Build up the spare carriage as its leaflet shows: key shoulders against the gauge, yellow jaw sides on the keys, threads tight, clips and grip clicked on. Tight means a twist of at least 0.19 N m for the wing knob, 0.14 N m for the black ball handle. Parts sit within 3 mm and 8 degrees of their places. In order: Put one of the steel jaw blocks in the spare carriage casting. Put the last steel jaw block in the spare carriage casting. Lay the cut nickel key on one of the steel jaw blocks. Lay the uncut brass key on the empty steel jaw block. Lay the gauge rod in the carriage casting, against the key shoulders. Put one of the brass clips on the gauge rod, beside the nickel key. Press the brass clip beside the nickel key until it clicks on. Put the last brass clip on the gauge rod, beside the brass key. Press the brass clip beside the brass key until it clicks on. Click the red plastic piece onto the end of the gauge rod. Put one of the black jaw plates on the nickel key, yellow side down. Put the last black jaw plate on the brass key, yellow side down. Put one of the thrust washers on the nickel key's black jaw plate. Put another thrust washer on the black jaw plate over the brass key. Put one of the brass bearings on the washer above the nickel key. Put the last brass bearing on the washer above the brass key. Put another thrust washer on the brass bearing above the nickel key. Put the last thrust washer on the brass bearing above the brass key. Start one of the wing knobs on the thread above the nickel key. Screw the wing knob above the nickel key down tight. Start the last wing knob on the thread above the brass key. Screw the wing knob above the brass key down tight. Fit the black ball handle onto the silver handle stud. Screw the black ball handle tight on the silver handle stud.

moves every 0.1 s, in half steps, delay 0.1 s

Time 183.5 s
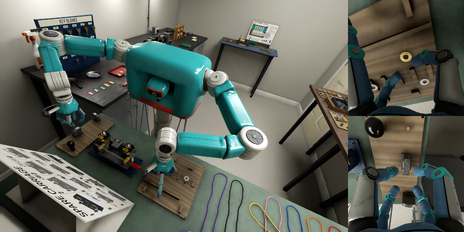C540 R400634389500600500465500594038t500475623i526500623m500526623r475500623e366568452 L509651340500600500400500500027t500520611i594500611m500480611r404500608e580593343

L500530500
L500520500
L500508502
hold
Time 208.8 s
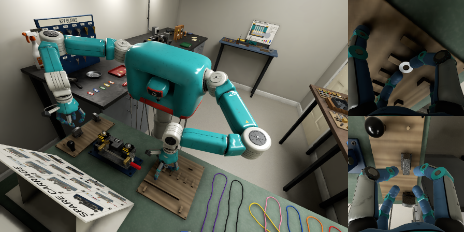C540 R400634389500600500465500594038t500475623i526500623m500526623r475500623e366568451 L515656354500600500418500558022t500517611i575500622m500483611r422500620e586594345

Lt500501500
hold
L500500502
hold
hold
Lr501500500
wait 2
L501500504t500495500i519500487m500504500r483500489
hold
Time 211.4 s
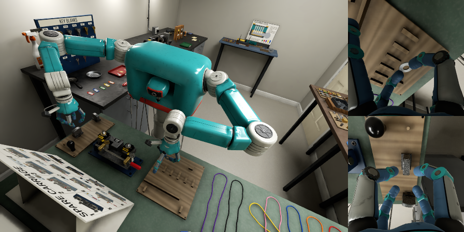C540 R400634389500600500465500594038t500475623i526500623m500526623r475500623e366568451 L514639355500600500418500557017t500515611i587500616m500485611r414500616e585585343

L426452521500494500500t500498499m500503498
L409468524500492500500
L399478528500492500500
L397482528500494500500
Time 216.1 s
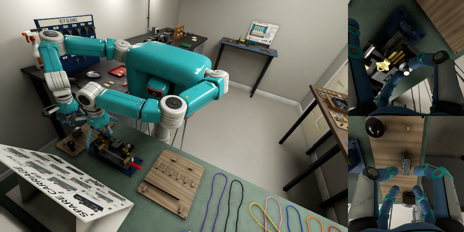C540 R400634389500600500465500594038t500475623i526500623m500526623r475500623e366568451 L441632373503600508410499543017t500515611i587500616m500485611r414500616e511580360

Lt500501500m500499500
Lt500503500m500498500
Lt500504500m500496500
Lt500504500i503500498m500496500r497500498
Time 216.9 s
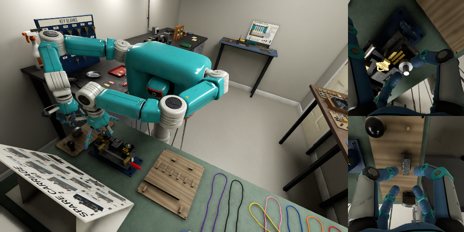C540 R400634389500600500465500594038t500475623i526500623m500526623r475500623e366568451 L441632373503600508410499543026t500520611i592500612m500481611r409500613e511580360

R500494502 L502492502i502500498r497500498
R500482502500496500500 L502474502i503500497
R502470502500490500500 L508454499i502500498
R502476502498464500500 L543452487
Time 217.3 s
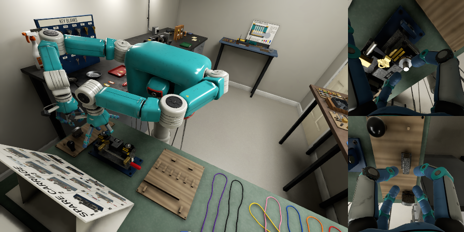C540 R400632389500600500463500593038t500475623i526500623m500526623r475500623e366567452 L441628373503600508410499543027t500520611i594500610m500480611r405500609e511579360

R502490502498436500500 L581460475498500500500i502500499
R502500500500418500500 L606474466496500501500
R502502500500410500500e501502496 L614482464496500501500
R500504502500406500500 L616486464498500500500e610510451
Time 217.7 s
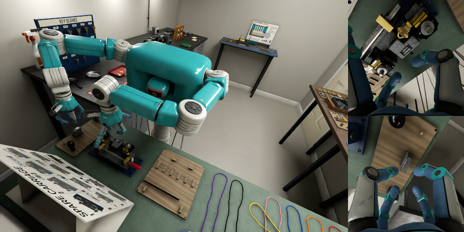C540 R400631389500600500423500564038t500475623i526500623m500526623r475500623e366567452 L459621367502600506410499543027t500520611i596500609m500480611r404500609e524576350

R501504504500406500500 L616488464498500500500i501500499
R500504502500410500500 L618488464498500500500
R500504502498414500500 L616486462498500500500
R500504502498426500500 L616488462498500500500
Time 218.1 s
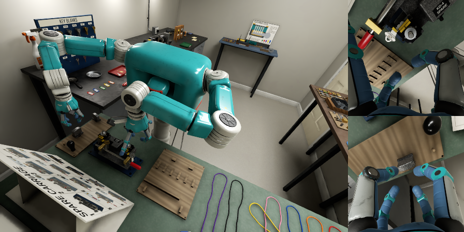C540 R400632389500600500400500509038t500475623i526500623m500526623r475500623e366568452 L481619360501600504410499543027t500520611i595500610m500480611r404500609e549577341

R500504502500442500500 L616488464496500501500
R502510502500466500500 L616488464
R502518502500488500500 L614488464498500500500
R500514502500498500500 L604488468498500500500
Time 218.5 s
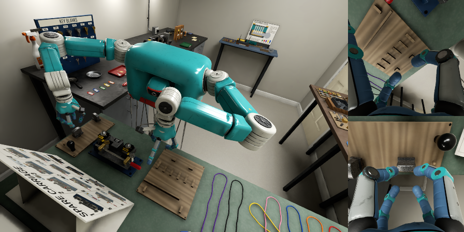C540 R400634389500600500406500466038t500475623i526500623m500526623r475500623e365570452 L506617351500600502410499543027t500520611i595500610m500480611r404500609e577576341

L591490472
L560504483498500498500
L527516492
L508512497
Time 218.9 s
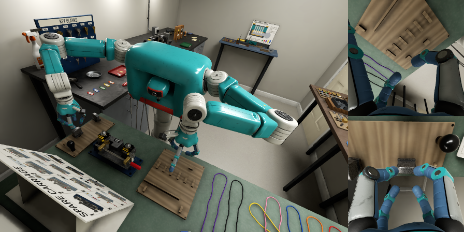C540 R400636389500600500406500465038t500475623i526500623m500526623r475500623e365571452 L526617345500600500410500543027t500520611i595500610m500480611r404500609e597573347

hold
hold
hold
R500518502500502500500e503502493
R500538500
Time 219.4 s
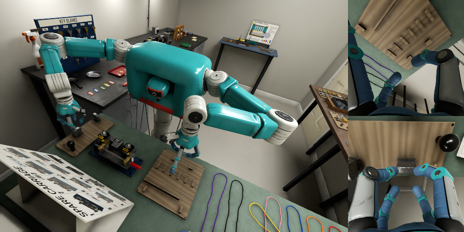C540 R400636389500600500406500465038t500475623i526500623m500526623r475500623e365571452 L526618345500600500410500543027t500520611i595500610m500480611r404500609e598574348

R500548500500502500500
R500548502
R502538502
R500524502
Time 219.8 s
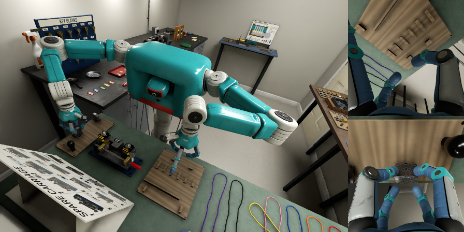C540 R400646389500600500406500467038t500475623i526500623m500526623r475500623e366575450 L526618345500600500410500543027t500520611i595500610m500480611r404500609e597574348

R500510502
hold
hold
R502498502t500504500i496500500m500496500r504500500
Rt500505500m500495500
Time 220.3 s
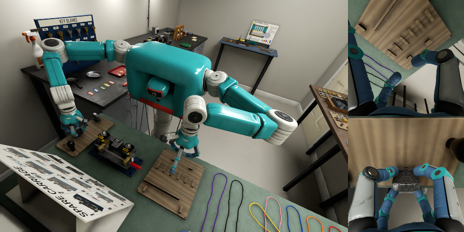C540 R400649389500600500406500467038t500475623i526500623m500526623r475500623e366577450 L526618345500600500410500543027t500520611i595500610m500480611r404500609e597574348

Ri496500500m500495500r504500500
Rt500505500i495500500m500495500r505500500
Rt500505500m500495500
Rt500505500i495500500m500495500r505500500
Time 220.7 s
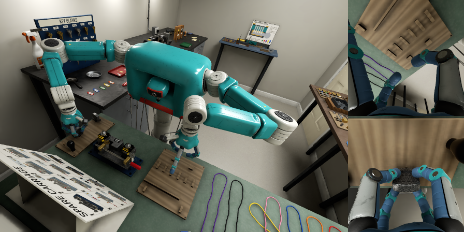C540 R400649389500600500406500467029t500479623i522500623m500521623r478500623e366577450 L526618345500600500410500543027t500520611i595500610m500480611r404500609e597574348

Rt500499500i495500500m500499500r499500500
Rt500501500i499500500m500497499r502500500
Rt500512494i485500492m500483491r516500492
Rt500522488i473500482m500470481r530500482
Rt500527481i465500472m500463471r537500472
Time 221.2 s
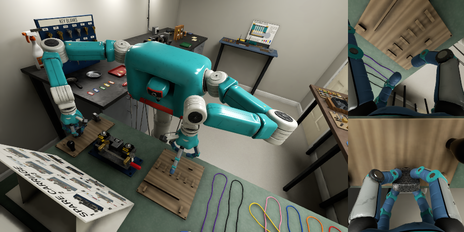C540 R400649389500600500406500467023t500482623i518500623m500518623r481500623e366577450 L526618345500600500410500543027t500520611i595500610m500480611r404500609e597574348

Rt500525482i467500474m500465473r535500473
Rt500525483i467500475r534500474
Rt500524484
hold
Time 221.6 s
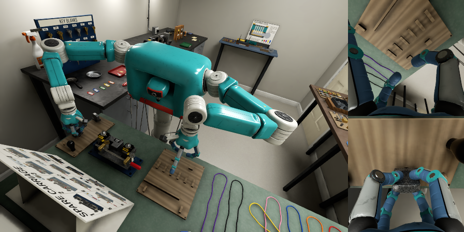C540 R400650389500600500406500467019t500485622i517500622m500517622r483500622e366577450 L526618345500600500410500543027t500520611i595500610m500480611r404500609e597574348

R500492502
R500470502
R500442500
R504412499
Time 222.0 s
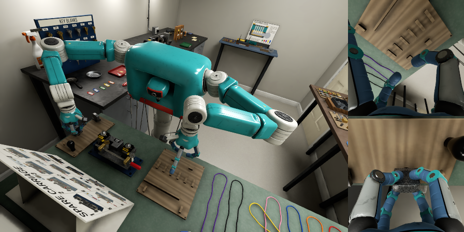C540 R400646389500600500406500467019t500485622i517500622m500517622r483500622e366576450 L526618345500600500410500543027t500520611i595500610m500480611r404500609e597574348

R514392496500498500500
R542398485500478500500
R571416473500458500500
R595442461500444500500
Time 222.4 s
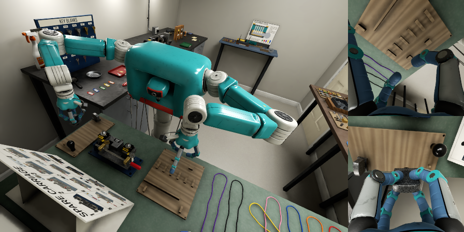C540 R406625386500600500410500456019t500485622i517500622m500517622r483500622e367567449 L526618345500600500410500543027t500520611i595500610m500480611r404500609e597574348

R606464455500438500500e553488411
R612476454500436500500e563490409
R612478454500436500500e572492412
R612478454500436500500
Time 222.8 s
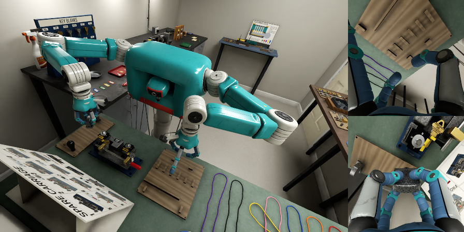C540 R429618376500600500439500421019t500485622i517500622m500517622r483500622e378563431 L526618345500600500410500543027t500520611i595500610m500480611r404500609e597574348

R612474452500436500500
R612476454500436500500
R610476455498436498500
R601478460498442498500
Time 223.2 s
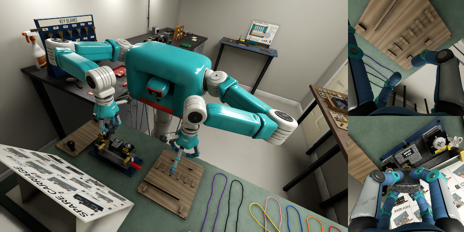C540 R454613366500600501484501401019t500485622i517500622m500517622r483500622e397562414 L526618345500600500410500543027t500520611i595500610m500480611r404500609e597574348

R586482467498450500500
R557498477500466500500
R529512490500484500500r535500473
R508510499
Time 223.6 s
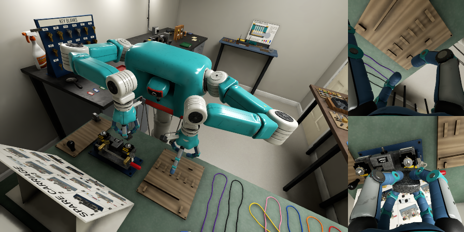C540 R469611359500600501514501401019t500485622i517500622m500517622r483500622e414562406 L527618345500600500410500543027t500520611i595500610m500480611r404500609e597574348

R502502502
hold
hold
R498516502498500500500
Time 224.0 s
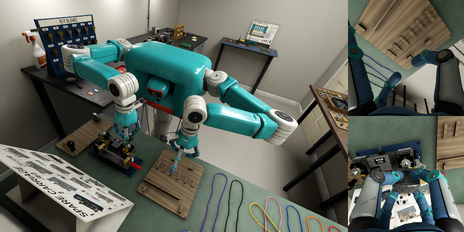C540 R470613359500600501516501401019t500485622i517500622m500517622r483500622e415563405 L526618345500600500410500543027t500520611i595500610m500480611r404500609e597574348

R498532500
R498532500
R500522502
R502518502
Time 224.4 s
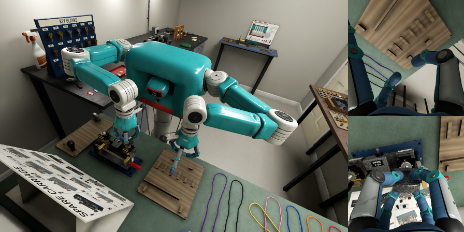C540 R470619359499600500516500401019t500485622i517500622m500517622r483500622e414566405 L526618345500600500410500543027t500520611i595500610m500480611r404500609e598574348

R500516502
R500508502
R500502500
hold
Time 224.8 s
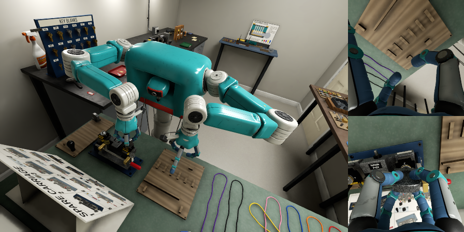C540 R470622359499600499516500401019t500485622i517500622m500517622r483500622e414568405 L526618345500600500410500543027t500520611i595500610m500480611r404500609e598574348

hold
R498502500500548500500t500521487i470501479m499468478r532501477
R498502500500594500500t500519488i472501481m499470480r529501479
R498502502502612500500t500518490i474501483m499472482r528501482
R498502502502614500500t500517491i475501485m499473484r526501483
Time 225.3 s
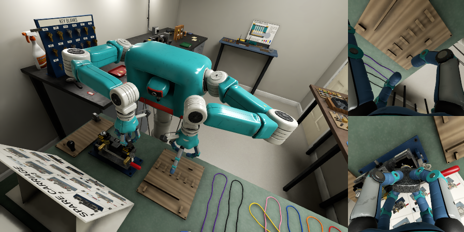C540 R470622359499600500473499404019t500484622i517500622m500517622r483500622e414567405 L527618345500600500410500543027t500520611i595500610m500480611r404500609e598574348

R498502502500614500500t500516491i476501485m499474484r525501484
R499502504500614500500t500516491i477501486m499475485
R499502504502614500500r524501485
R499502504502614500500t500515492i478501487m499476486
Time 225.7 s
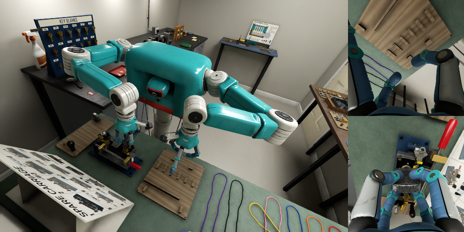C540 R470622359499600500415499447019t500484622i517500622m500517622r483500622e415566405 L526618345500600500410500543027t500520611i595500610m500480611r404500609e598574348

R499502506500614500500i478501487m499476486r523501486
R499502506500614500500m499477487r523501486
R499502506502614500500m499477487r523501486
R501502506502614502500m499477487
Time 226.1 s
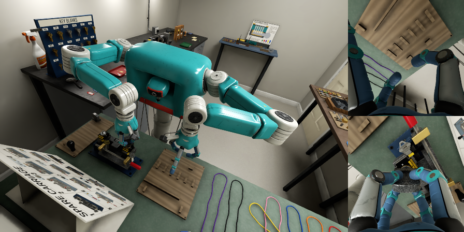C540 R470622359501600500408501539020t500484622i517500622m500517622r483500622e414564405 L526618345500600500410500543027t500520611i595500610m500480611r404500609e597574348

R501502506502614502500
R501502506500614500500
R503502506500614500500e502486502
R503502506502614500500
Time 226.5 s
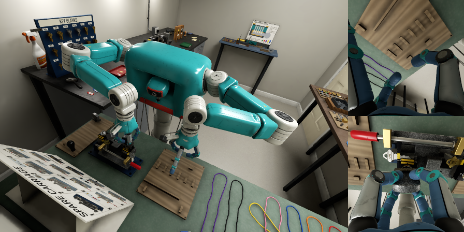C540 R470622359501600500458501591020t500484622i517500622m500517622r483500622e415562405 L526618345500600500410500543027t500520611i595500610m500480611r404500609e597574348

R503502506502614500500
R505502505502614500500
R505502503502614500500
R505502503502614500500
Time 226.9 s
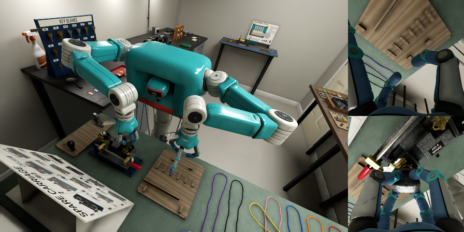C540 R470622359501600499550500587020t500484622i517500622m500517622r483500622e415559406 L526618345500600500410500543027t500520611i595500610m500480611r404500609e597574348

R505502503500614500500
R504502501500614500500
R504502501502612500500
R504502501502606500500
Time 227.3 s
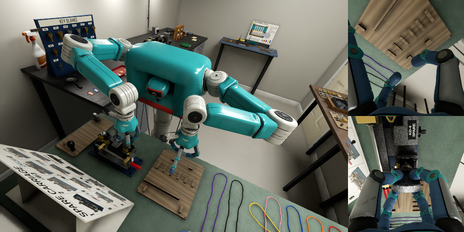C540 R470622359500600499598500520020t500484622i517500622m500517622r483500622e416555406 L526618345500600500410500543027t500520611i595500610m500480611r404500609e597574348

R504502501500568500500
hold
hold
hold
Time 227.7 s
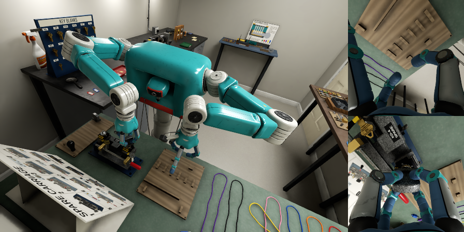C540 R470622359499600499598500481020t500484622i517500622m500517622r483500622e418553407 L526618345500600500410500543027t500520611i595500610m500480611r404500609e597574348

Rt500508497i489500495m500488495r512500494
Rt500501500i499500500m500499500r501500500
Rt500499500i501500500m500501500r499500500
R502504500502498500500t500497500i503500500m500503500r498500500
Rt500497500i503500500m500504500r497500500
R502502502500490498500t500492500i508500500m500509500r492500500
R502498502500452498500t500488499i513500500m500512500r488500500
R502496502500410500500t500487499i511500500m500509500r491500500
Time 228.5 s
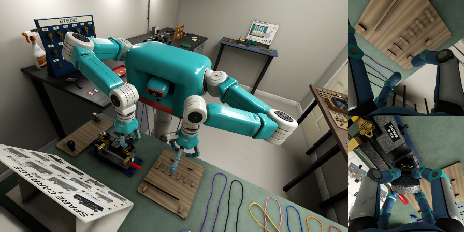C540 R470623359500600499599500484030t500479623i521500622m500522623r479500623e417554406 L526618345500600500410500543027t500520611i595500610m500480611r404500609e597574348

R503494504500390500500t500493500i506500501m500505500
R501494504500388500500
R498496502500388500500t500502500
R498496502498386500500t500502500i499500500
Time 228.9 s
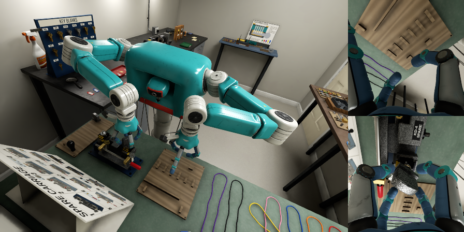C540 R471622359501600500583499555049t500467623i531500623m500530623r470500623e416557406 L526618345500600500410500543027t500520611i595500610m500480611r404500609e597574348

R500496502498386500500
R500494502500386500500
R500496502500386500500
R500496502500386500500
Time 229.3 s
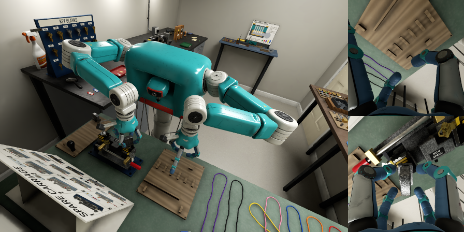C540 R470622359500600500513500599048t500469623i530500623m500530623r470500623e415560406 L526618345500600500410500543027t500520611i595500610m500480611r404500609e597574348

R502496502500386500500
R502498502500388500500
R500498502498388500500
R500498502500386498500
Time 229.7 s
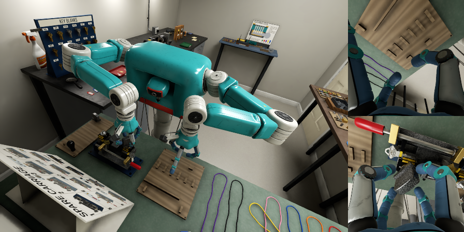C540 R470622359500600500434499575047t500469623i530500623m500530623r470500623e415563405 L526618345500600500410500543027t500520611i595500610m500480611r404500609e597574348

R500498502500386498500
R500498502500386500500
R500498502500386500500
R502496502500386500500
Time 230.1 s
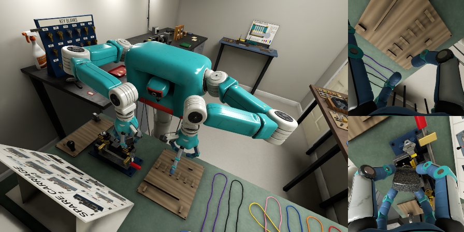C540 R470622359500600500400500499047t500469623i530500623m500530623r470500623e414565405 L526618345500600500410500543027t500520611i595500610m500480611r404500609e597574348

R500496502498386500500
R500498502500388500500
R500498502500388500500
R502498500500394498500
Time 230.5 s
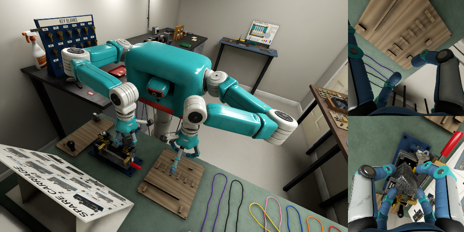C540 R470622359500600500435500424047t500469623i530500623m500530623r470500623e414567405 L526618345500600500410500543027t500520611i595500610m500480611r404500609e597574348

R500496500500434498500
R500496502500476500500
hold
hold
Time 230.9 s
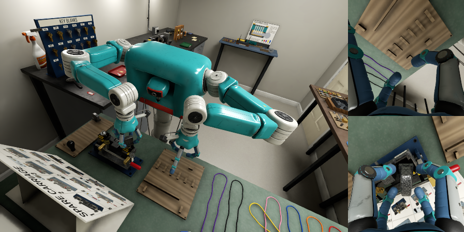C540 R470622359500600500480500402047t500469623i530500623m500530623r470500623e414568405 L526618345500600500410500543027t500520611i595500610m500480611r404500609e597574348

R500498502t500503500i496500500m500496500r503500500
Rt500504500i495500500m500495500r504500500
R500498502500502500500i495500500
Rt500504500i495500500m500495500r504500500
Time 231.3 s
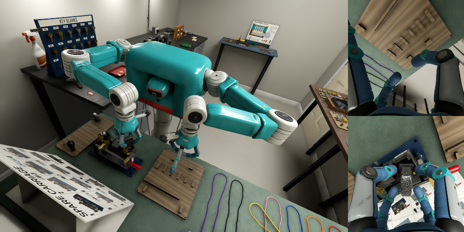C540 R470622359500600500480500402041t500472623i527500623m500527623r472500623e414568405 L526618345500600500410500543027t500520611i595500610m500480611r404500609e597574348

R500498502500502500500t500504500i495500500m500495500r504500500
R500498502500510500500t500504500i495500500m500495500r504500500
R500498502500548500500t500504500i495500500m500495500r504500500
R500496502500590500500t500504500i495500500m500495500r504500500
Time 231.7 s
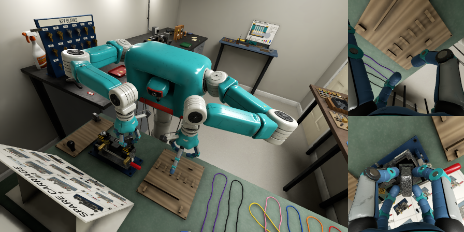C540 R470622359500600500477500403033t500476623i523500623m500523623r476500623e414568405 L526618345500600500410500543027t500520611i595500610m500480611r404500609e597574348

R500496502500610502500t500504501i495500500m500500499r504500501
R500498502500614502500t500499500i495500500m500500499r504500500
R500498502500614500500i494500500r505500500
R500498502500614500500i500500499r506500500
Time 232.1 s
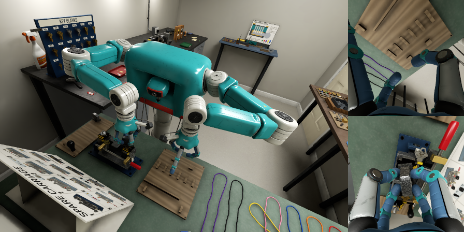C540 R470622359500600500417500445030t500479624i518500624m500522623r480500623e415566405 L526618345500600500410500543027t500520611i595500610m500480611r404500609e597574348

R501498504500614500500i500500499r505500500e500484502
R503496504500614500500i498500499r501500500
R502496502500614500500t500507497i487500495m500491496r509500495
R500498502500614500500t500513494i478500489m500481491r518500489
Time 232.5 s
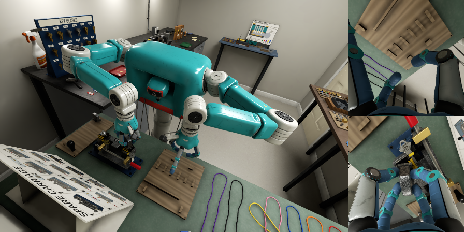C540 R470622359500600500404500527032t500477623i518500623m500523623r483500624e415563405 L526618345500600500410500543027t500520611i595500610m500480611r404500609e598574348

R500498502500614502500t500517492i474500485m500475487r524500485
R503496504500614502500t500513494i479500488m500481490r520500488
R503496504500614500500t500510496i483500491m500486493r516500491
R500496502500614500500
